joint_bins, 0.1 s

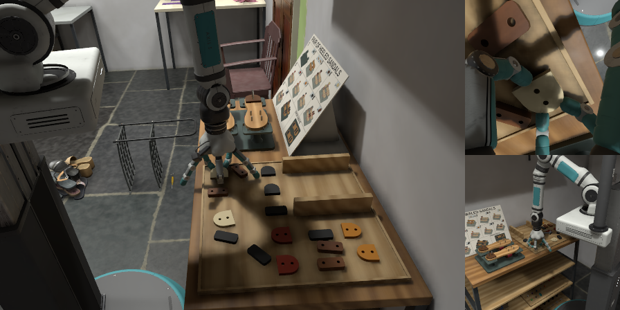R joints -8 52 123 -4 5 -71, 430 52 817, 0 -1 -100, 14 99 -1, 46, tips 0 -33 134, 104 -34 136, 18 24 132, -18 24 132, -105 -34 136. Torso joints 815. Base. Camera 297 -762 1442, 17 81 -56, 97 -24 -4

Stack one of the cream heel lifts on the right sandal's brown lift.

128 126 129 128 129 128 50 128 129 127 127 128 129 128 128 128 128 128 128 129 128 129 128 128 128 128
